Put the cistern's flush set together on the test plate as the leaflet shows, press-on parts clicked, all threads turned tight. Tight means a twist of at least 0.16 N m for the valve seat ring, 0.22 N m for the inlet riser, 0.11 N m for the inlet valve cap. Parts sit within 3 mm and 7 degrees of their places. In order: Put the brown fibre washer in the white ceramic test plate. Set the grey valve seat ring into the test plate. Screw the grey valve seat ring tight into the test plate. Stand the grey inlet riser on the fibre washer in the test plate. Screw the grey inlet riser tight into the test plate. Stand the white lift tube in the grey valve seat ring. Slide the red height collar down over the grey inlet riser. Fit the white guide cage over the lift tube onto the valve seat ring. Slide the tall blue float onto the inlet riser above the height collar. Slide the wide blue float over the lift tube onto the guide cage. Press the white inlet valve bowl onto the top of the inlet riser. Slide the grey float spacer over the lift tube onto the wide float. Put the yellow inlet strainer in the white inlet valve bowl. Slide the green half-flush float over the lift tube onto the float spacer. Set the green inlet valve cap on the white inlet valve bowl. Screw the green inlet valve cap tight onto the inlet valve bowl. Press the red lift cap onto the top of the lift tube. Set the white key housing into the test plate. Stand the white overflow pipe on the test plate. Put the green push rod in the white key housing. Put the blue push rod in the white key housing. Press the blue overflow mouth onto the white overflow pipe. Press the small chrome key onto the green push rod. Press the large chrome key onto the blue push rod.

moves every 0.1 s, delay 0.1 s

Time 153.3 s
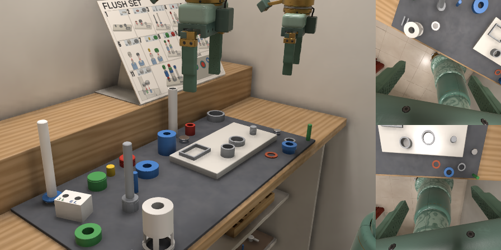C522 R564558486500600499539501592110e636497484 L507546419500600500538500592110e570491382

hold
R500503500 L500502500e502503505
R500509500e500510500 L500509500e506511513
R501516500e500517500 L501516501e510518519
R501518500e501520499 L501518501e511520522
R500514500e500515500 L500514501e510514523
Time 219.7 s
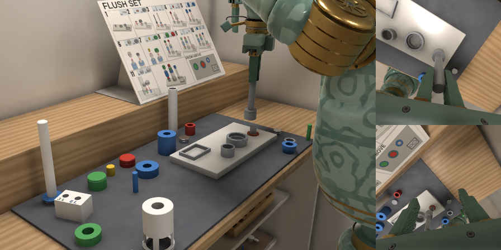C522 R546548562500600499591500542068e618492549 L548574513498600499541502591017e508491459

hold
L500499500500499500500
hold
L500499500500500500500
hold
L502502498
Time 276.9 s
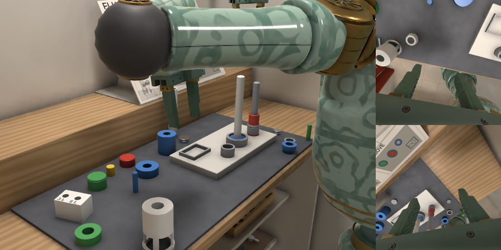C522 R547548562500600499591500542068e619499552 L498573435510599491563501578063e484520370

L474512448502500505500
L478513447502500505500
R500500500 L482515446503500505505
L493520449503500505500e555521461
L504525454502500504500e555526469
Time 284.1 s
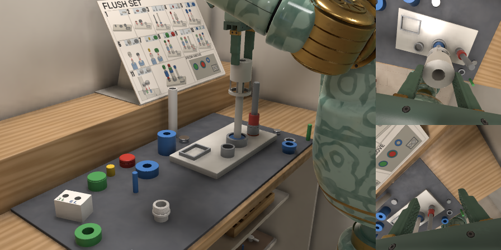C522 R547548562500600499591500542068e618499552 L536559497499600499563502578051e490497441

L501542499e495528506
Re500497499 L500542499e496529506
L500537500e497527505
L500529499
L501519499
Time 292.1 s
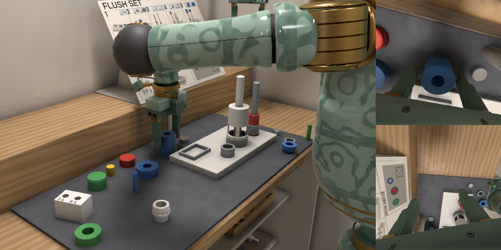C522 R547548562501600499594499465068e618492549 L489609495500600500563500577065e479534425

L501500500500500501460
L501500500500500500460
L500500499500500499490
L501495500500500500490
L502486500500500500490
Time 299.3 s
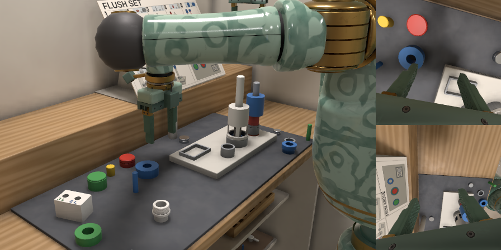C522 R547548562501600499593499464068e618492549 L485600475499600500564500577070e476528405

L487516477
L494512489
L498506496
hold
hold
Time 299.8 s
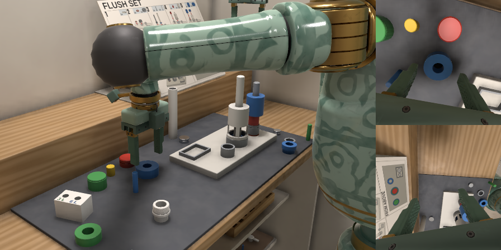C522 R547548562501600499593499464068e618492549 L478607465499600500563501577070e477531395

hold
L501505500
L501512500
L501518500
L500519500501500500500
L500514499
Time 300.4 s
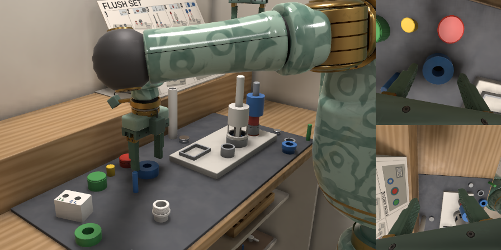C522 R547548562501600499593499464068e618492549 L478611465499600499563501577070e477533396

L500507499
L501503500
hold
hold
L500499499500500500460
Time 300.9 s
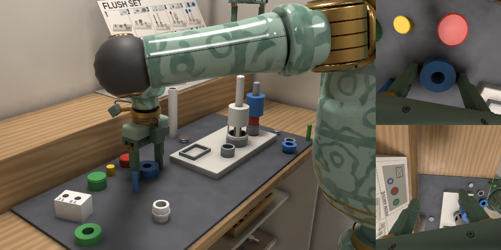C522 R547548562501600499593499464068e618492549 L478616465500600500563500577070e477535397

L500499499500500500460
L500499500500500500460
L500499500500500500490
L500498500500500500490
L501489500500500500490
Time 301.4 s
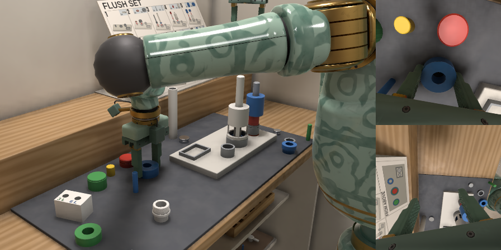C522 R547548562501600499593499464068e618492549 L478615465500600500563500577053e477534397

L502477500
L506462503
L511451507
L519449512
L527452517
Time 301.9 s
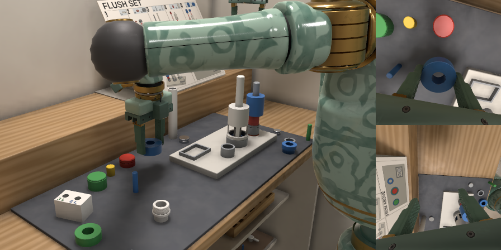C522 R547548562501600499593499464068e618492549 L481598467499600501563500577053e477529395

L534458522e498476525
L537462525
L540466526
L542469527
L543470528
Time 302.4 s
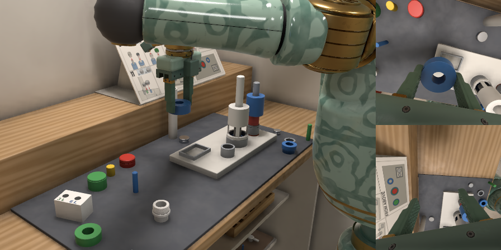C522 R547548562501600499593499464068e618492549 L499578478498600500563501577053e476517407

L542470528
L542470528
L543470527
L543470528
L541473526
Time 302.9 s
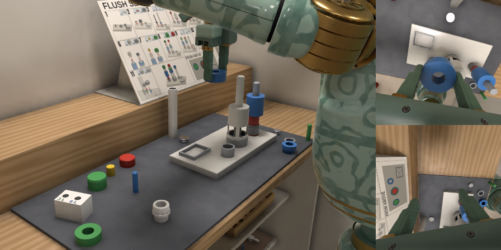C522 R547548562501600499593499464068e618492549 L521563492498600500563501577053e482504429

L531484520
L519496512
L508501505
hold
hold
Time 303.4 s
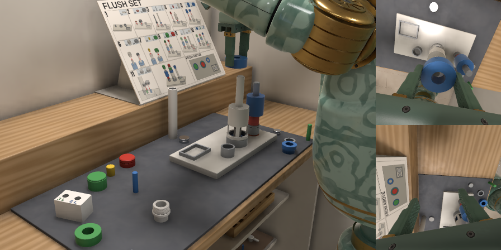C522 R547548562501600499593499464068e618492549 L533558500499600500563501577053e490497441

hold
L503503496
L506506493
L508509492
L507509493
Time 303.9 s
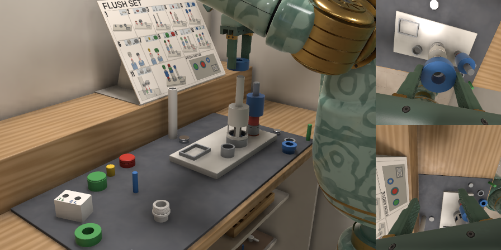C522 R547548562501600499593499464068e618492549 L534560498499600500563501577053e490498441

L505508496
L502507498
L500507499
L500508499
L500514500
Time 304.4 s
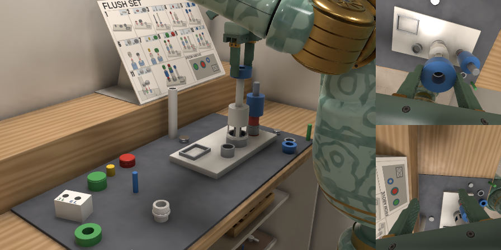C522 R547548562501600499593499464068e618492549 L536564496499600500563501577053e489500441

L501522500e497517505
Re499500500 L500528500e496522505
L500531499
L501530499
L501527499
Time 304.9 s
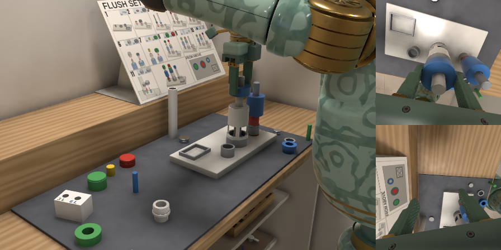C522 R547548562501600499593499464068e618492549 L536577497499600500563501577053e488508443

L500518500
L500508500
hold
hold
hold
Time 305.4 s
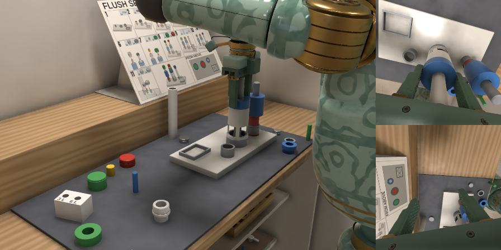C522 R547548562501600499593499464068e618492549 L536584497499600500563500577053e488513444

hold
L500500500500500500513
hold
hold
L501499499
L501494499
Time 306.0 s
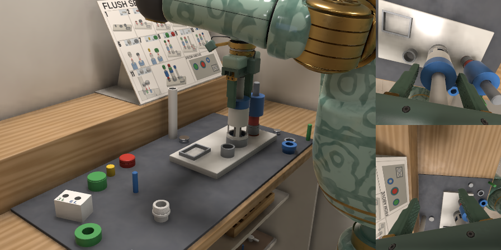C522 R547548562501600499593499464068e618492549 L536584497499600500563500577066e488514444

L501484500
L500469500
L500455500
L497450494
L492452484500500499500e497472476
